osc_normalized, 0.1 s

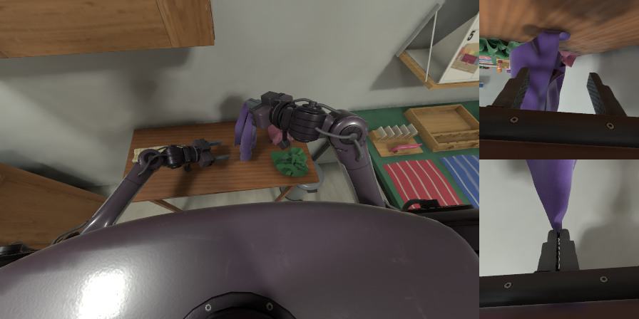R 491 -80 1092, 78 45 -43, -50 87 0, 2. L 476 32 853, 35 -81 -46, 92 39 1, 70. Base. Head -6 63. Camera 117 -6 1455, 45 -5 -89, -10 -99 0

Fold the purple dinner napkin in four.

[0.000, 0.000, 0.000, 0.000, 0.000, 0.000, 0.94, -0.026, -0.008, -0.006, -0.003, 0.011, 0.066, -0.26, 0.000, 0.000, 0.000, 0.000, 0.000]
